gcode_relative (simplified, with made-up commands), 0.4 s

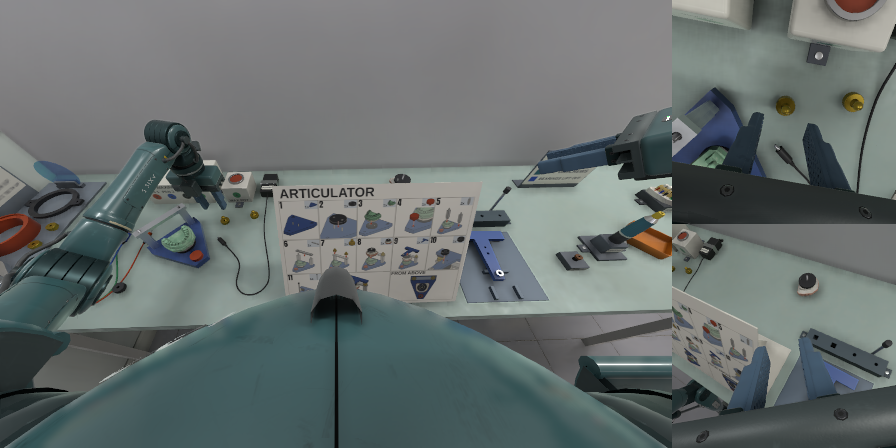R 408 -352 317, 53 46 -71, 65 -76 0, 30. L 535 344 79, 3 -1 -100, -2 -100 1, 40. Base. Head 0 52. Camera 105 0 541, 61 0 -79, 0 -100 0

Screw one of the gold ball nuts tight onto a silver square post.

T2 G91 G1 X0.9 Y-2.0 Z-5.0 A0.4 B1.1 C1.1 S39.9
